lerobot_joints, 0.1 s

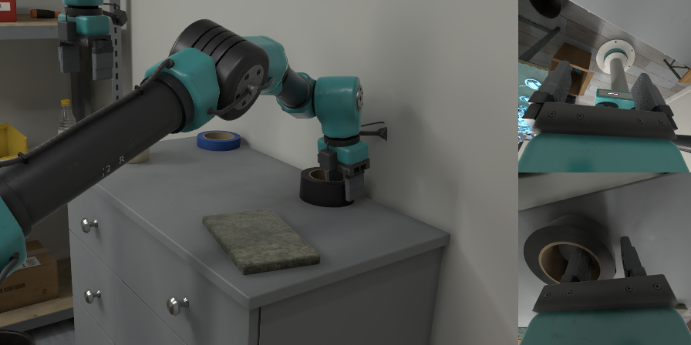R joints -10 68 48 -28 60 36, 865 -154 883, 17 -4 -98, -26 -97 0, 46. L joints -12 19 105 -22 62 24, 558 259 1094, 0 0 -100, 0 -100 0, 94. Camera -162 -776 1299, 73 60 -31, 64 -76 4
{"right_j1.pos": -10.0, "right_j2.pos": 68.5, "right_j3.pos": 48.0, "right_j4.pos": -27.7, "right_j5.pos": 60.1, "right_j6.pos": 36.4, "right_grip.pos": 49, "left_j1.pos": -11.9, "left_j2.pos": 19.2, "left_j3.pos": 105.4, "left_j4.pos": -22.4, "left_j5.pos": 61.6, "left_j6.pos": 23.8, "left_grip.pos": 100}

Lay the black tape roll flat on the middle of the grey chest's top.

{"right_j1.pos": -9.9, "right_j2.pos": 68.7, "right_j3.pos": 48.1, "right_j4.pos": -27.8, "right_j5.pos": 59.7, "right_j6.pos": 36.5, "right_grip.pos": 49, "left_j1.pos": -11.9, "left_j2.pos": 19.2, "left_j3.pos": 105.4, "left_j4.pos": -22.4, "left_j5.pos": 61.6, "left_j6.pos": 23.8, "left_grip.pos": 100}
